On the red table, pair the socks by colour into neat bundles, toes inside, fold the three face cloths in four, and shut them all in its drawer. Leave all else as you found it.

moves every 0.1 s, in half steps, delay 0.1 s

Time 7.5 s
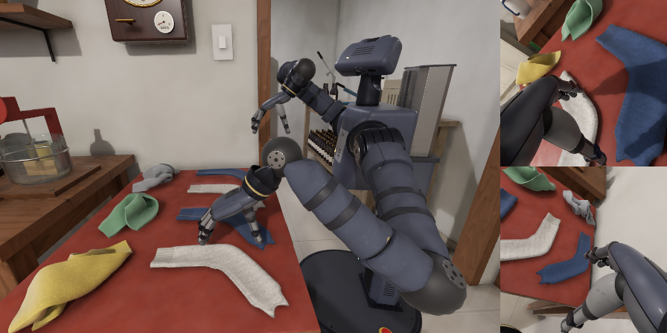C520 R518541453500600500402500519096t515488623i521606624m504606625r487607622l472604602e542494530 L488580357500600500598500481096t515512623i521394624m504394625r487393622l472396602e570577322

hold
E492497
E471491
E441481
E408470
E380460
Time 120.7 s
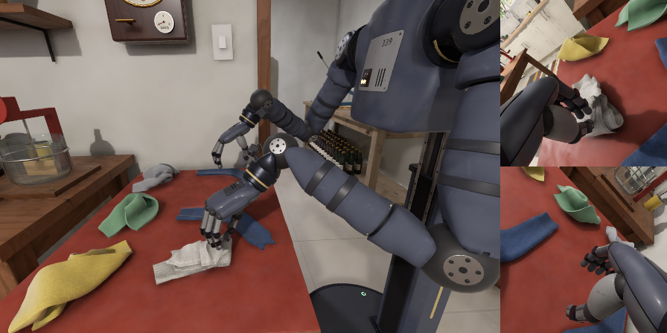C520 R484563430500600500402500480066t515506624i521587625m504587625r488588621l473588610e559549486 L483578353488599496594513533005t515463624i521443625m504442625r487442622l472440609e573561318

L500526500t500501500e507500490
L500520500i500499500
L500510500i500499500
hold
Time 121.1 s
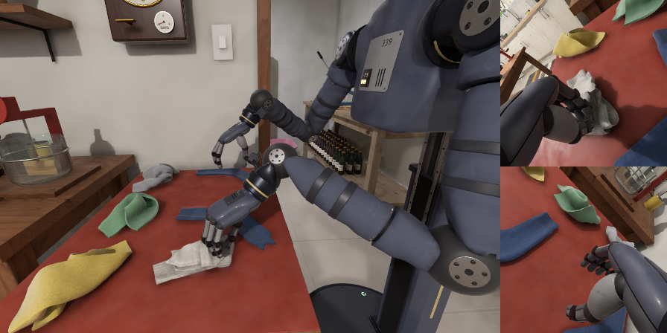C520 R484563430500600500402500480066t515506624i521587625m504587625r488588621l473588610e559549486 L483582354487599496594513533006t515463624i521443625m504443625r487442622l472440609e574561317

L500502500
hold
Lt500501501
hold
L498500498
L494500496
L488500495
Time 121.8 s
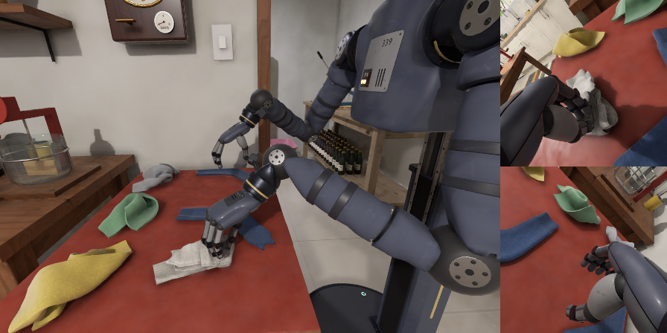C520 R484563431500600500402500480066t515506624i521587625m504587625r488588621l473588610e559549486 L482583353487599496594513533006t515464625i521443625m504443625r487442622l472440609e574561317

L484500493t499500500
L480500493
L477500491
L475500491
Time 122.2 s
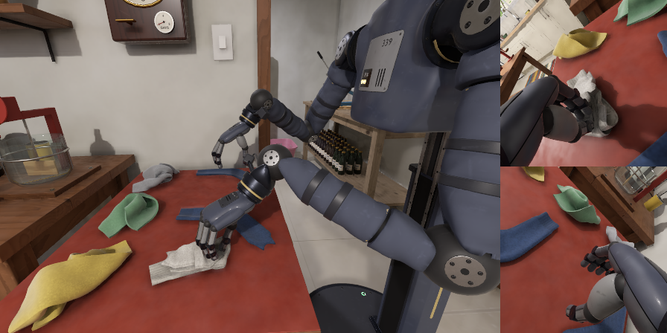C520 R484563430500600500402500480066t515506624i521587625m504587625r488588621l473588610e559549486 L479583352488599495594513533006t514464625i521443625m504443625r487442622l472440609e571561317

L475500489
L475500491
L475500491t501500500
L477500491
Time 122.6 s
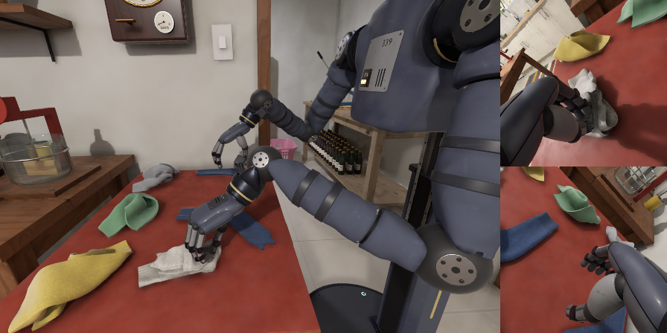C520 R484563430500600500402500480066t515506624i521587625m504587625r488588621l473588610e559549486 L473582350488599496594513533006t514464625i521443625m504443625r487442622l472440609e567560317

L482500493
L488500495
L492500496
hold
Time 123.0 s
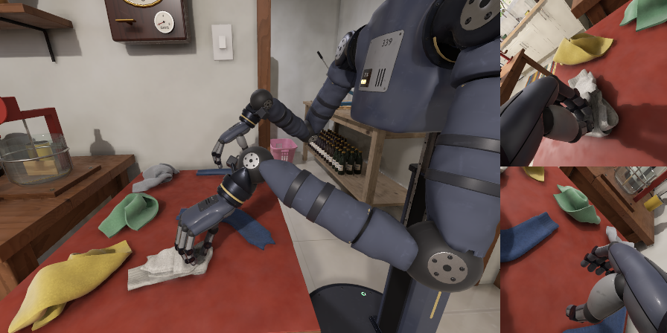C520 R484563430500600500402500480066t515506624i521587625m504587625r488588621l473588610e559549486 L470583349488599496594513533006t515464625i521443625m504443625r487442622l472440609e565559317

hold
hold
L506500502t500500499
L514500505
L525502511
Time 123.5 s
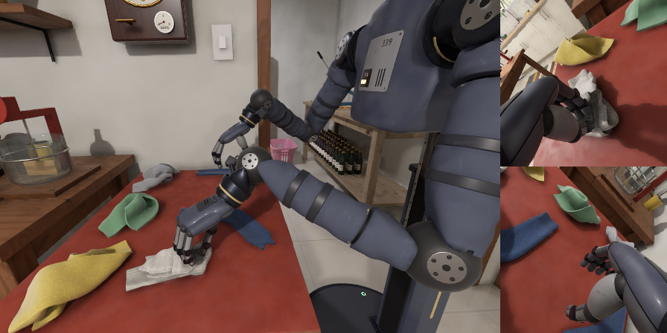C520 R484563430500600500402500480066t515506624i521587625m504587625r488588621l473588610e559549486 L470582349487599496594513533006t515463624i521443625m504443625r487442622l472440609e566560317

L535502514
L539500514t500501500r500503500l500503500
L541500514t500497499i500502499m500501499r500506500l500506500
L535500512t501492498i500505499m500503499e522502495
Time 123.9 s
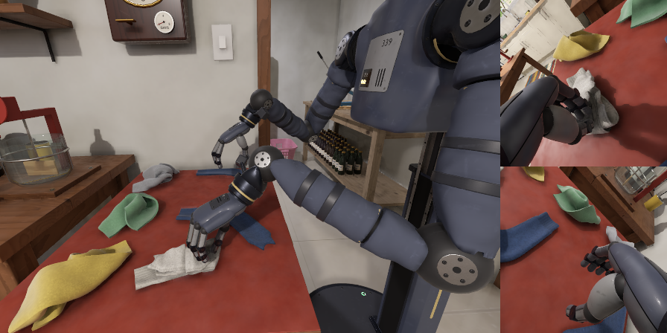C520 R484563431500600500402500480066t515506624i521587625m504587625r488588621l473588610e559549486 L478582352487599496594513533006t515464624i521442625m504442625r487443622l472441609e572561318

L527500511t501490497i499506498
L514496505t501491497
L506492504m500501500
L502476502t500499500i500501500m500499500r500498500l500498500
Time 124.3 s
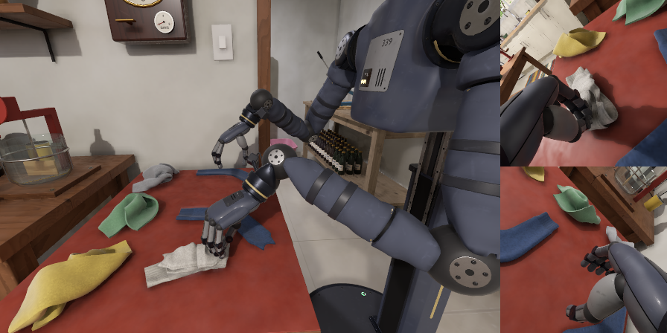C520 R484563430500600500402500480066t515506624i521587625m504587625r488588621l473588610e559549486 L482582353487599496593513533000t516456621i520446624m504445624r487448622l472446609e574561317

L502464500t500506502i501497501m500496501r500494500l500494500
L500468500t500510503i501494501m500494501r500492500l500493500
L500482500500502500500t500511503i500493501m500494501r500492500l500493500
L500488498t500508501l500495500
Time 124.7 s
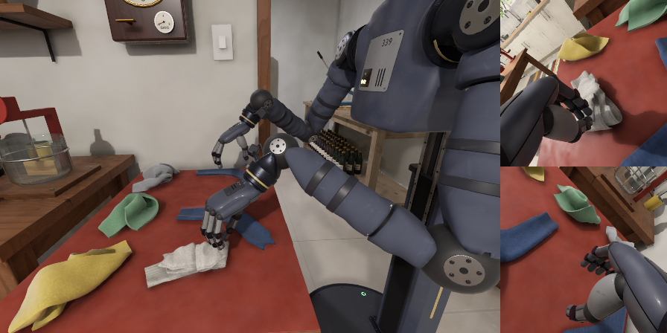C520 R484563430500600500402500480066t515506624i521587625m504587625r488588621l473588610e559549486 L483576353487599496594513533003t515461623i521443625m504442625r487443622l472441609e572561318

L500490498500504500500t500505500i500497500m500497500r500496500l500496500
L500490498500504500500i500498500l501497500
L500490496500506500500t500503500i500497500m500497500r500497500l501497500
L500492496500508500500
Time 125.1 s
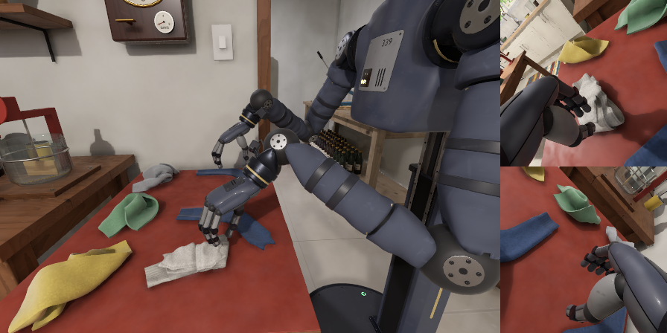C520 R484563430500600500402500480066t515506624i521587625m504587625r488588621l473588610e559549486 L483574353487599496594513530017t515469624i521437626m504437625r487436622l472435609e572560316

L502492496502510498500t500503500i500497500m500497500r500497500l500497500
L502492496502510498500
L502492494500510500500t500503500i500498500m500498500r500497500l500497500
L502492494500512500500m500498500
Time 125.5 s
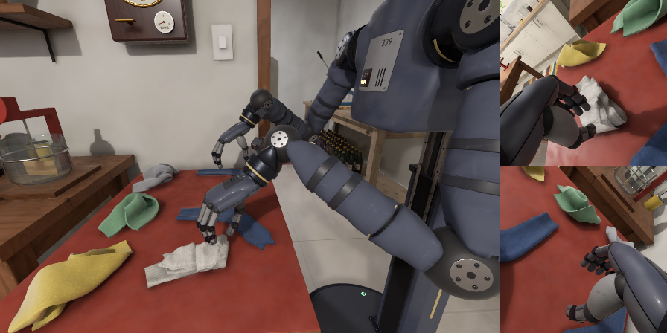C520 R484563430500600500402500480066t515506624i521587625m504587625r488588621l473588610e559549486 L483572352488599497596512523023t515472624i521434626m504434625r487433622l473432609e571560313

L502494494500514498500t500503500i500497500m500497500r500498500l500497500
L502494492500516498500i500498500
L501494490500518498500t500503500i500497500m500497500r500497500l500497500
L502494492502518498500
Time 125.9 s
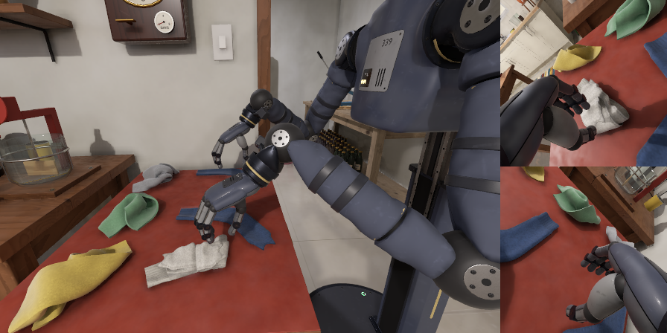C520 R484563431500600500402500480066t515506624i521587625m504587625r488588621l473588610e559549486 L483571351489599498599512513029t515475624i521432626m504431625r487431622l473429609e571558308

L504494492502518498500t500503500i500497500m500497500r500497500l500497500
L503494490500520498500
L503496488500522498500t500503500i500497500m500497500r500497500l500497500
L501496488500524498500
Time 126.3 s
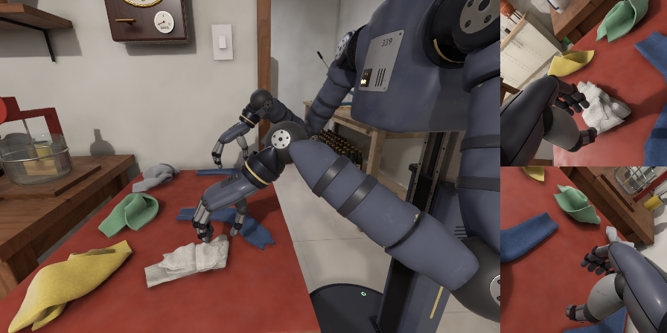C520 R484563431500600500402500480066t515506624i521587625m504587625r488588621l473588610e559549486 L484570349490600500599510498034t515478624i521429626m504428625r487428622l473426609e571556301

L501496488500524498500t500503500i500497500m500498500r500497500l500497500
L501494488500524498500
L503496488500526498500t500503500i500497500m500497500r500497500l500497500
L503496488500528498500
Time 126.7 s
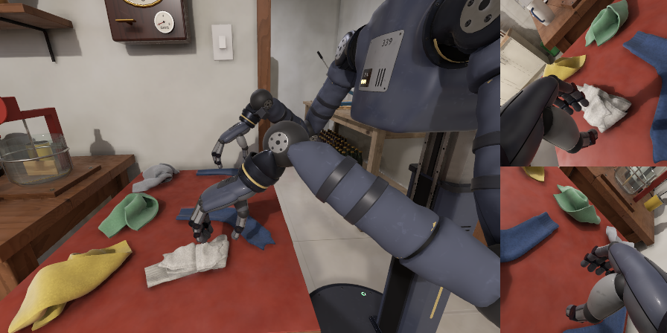C520 R484563430500600500402500480066t515506624i521587625m504587625r488588621l473588610e559549486 L484569346492600501598508480040t515480624i521425626m504426625r487425622l473423609e571551293

L503496486500528496500t500504500i500497500m500497500r500497500l500497500
L503496486500530496500
L503498486500532496500t500503500i500497500m500497500r500497500l500497500
L503500484500532498500
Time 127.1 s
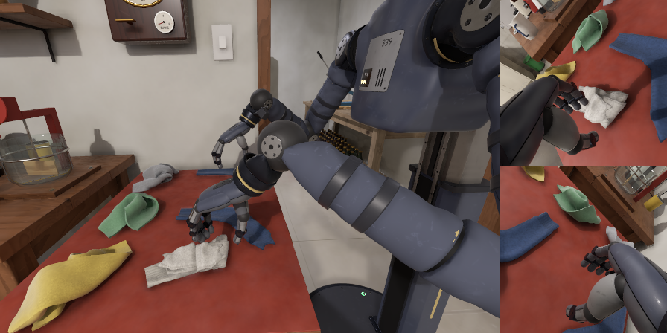C520 R484563430500600500402500480066t515506624i521587625m504587625r488588621l473588610e559549486 L485568344495600502591506459047t515484624i521422626m504422625r487422622l473420609e570546285

L503498484500534498500t500503500i500497500m500497500r500497500l500497500
L503498484498534496500
L503498484498536496500t500504501i500497500m500497500r500497500l500497500
L503500484498536498500t500503500
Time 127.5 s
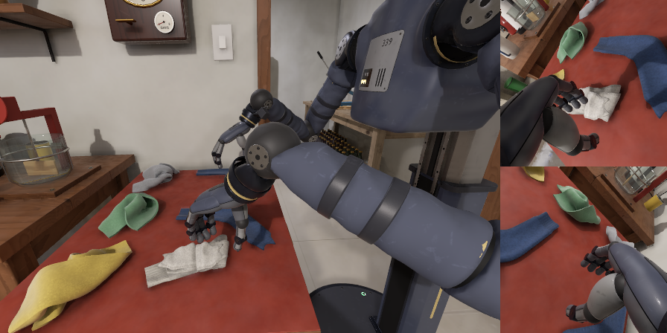C520 R484563430500600500402500480066t515506624i521587625m504587625r488588621l473588610e559549486 L486568340497600502578503438053t515487624i521419626m504419625r487419622l472416609e568539278

L505500484498536498500t500503500i500497500m500497500r500497500l500498500
L505498486498536498500
L503498486498532496500l500499500
L501500490500522498500l500499500
